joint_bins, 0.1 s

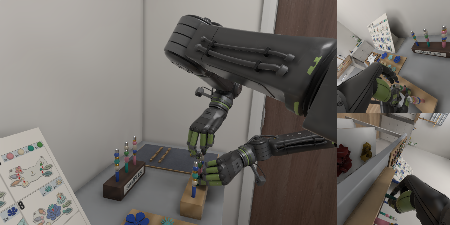R joints 70 -2 -101 56 -14 36 4, 482 248 70, 46 81 -37, -87 50 0, 0, tips 16 35 124, 17 56 126, 7 45 63, -10 43 56, -22 42 51. L joints 107 26 -121 81 102 -107 168, 487 249 156, -1 0 -100, 49 -87 -1, 20, tips 15 -30 124, 24 -65 126, 7 -65 125, -10 -41 66, -21 -39 59. Torso joints 472. Base. Camera -65 479 404, 95 -22 -21, -22 -97 3

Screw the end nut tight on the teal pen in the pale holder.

128 128 128 128 128 128 128 0 128 128 128 128 128 128 128 128 128 128 128 128 128 128 128 128 127 128 127 128 128 128 26 128 128 128 128 128 128 128 128 128 128 128 128 128 128 128 128 128 128 128
